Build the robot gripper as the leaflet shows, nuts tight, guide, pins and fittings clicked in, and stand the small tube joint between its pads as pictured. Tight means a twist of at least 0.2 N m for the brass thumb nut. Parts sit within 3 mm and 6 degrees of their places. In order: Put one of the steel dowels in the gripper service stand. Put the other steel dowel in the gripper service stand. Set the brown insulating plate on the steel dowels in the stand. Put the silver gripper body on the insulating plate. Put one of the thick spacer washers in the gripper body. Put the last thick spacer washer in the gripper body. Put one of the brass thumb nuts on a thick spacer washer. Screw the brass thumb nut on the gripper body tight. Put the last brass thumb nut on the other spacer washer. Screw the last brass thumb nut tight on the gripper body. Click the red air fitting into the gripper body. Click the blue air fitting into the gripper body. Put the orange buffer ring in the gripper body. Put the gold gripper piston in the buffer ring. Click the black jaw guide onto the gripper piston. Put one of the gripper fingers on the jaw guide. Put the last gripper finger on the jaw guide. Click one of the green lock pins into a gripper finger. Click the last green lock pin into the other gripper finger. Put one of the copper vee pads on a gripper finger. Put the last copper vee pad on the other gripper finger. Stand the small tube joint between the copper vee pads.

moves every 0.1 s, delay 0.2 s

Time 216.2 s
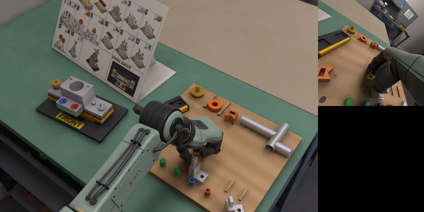C548 R515698390500600500581500559019t519535649i531571650m508576650r487548579e443649298

Rr500500497
Ri499494498r500500497
Rr500501497
R500499500
R500497500t501512497r500501497
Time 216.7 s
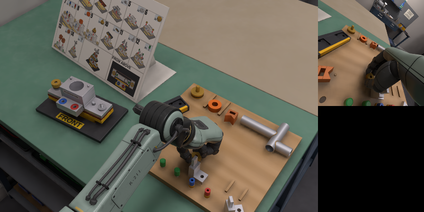C548 R515698390500600500581500559017t519536648i531570650m508575649r487548573e443649298

R500495500
R500492500r500501497
R499490501
R493488504500498500500
R484486509500494500500r500501499
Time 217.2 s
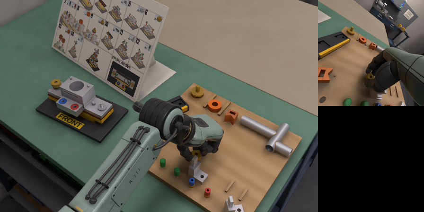C548 R515696390500600500581500559017t519536648i531570650m508575649r487550569e443649298

R471486516500489500500
R460485522500486500500
R455485525500484501500t501513497i498494498
R455486525500483501500t501515496i498493498m500492497
R455486525500483501500t501517495i498492497m500491496
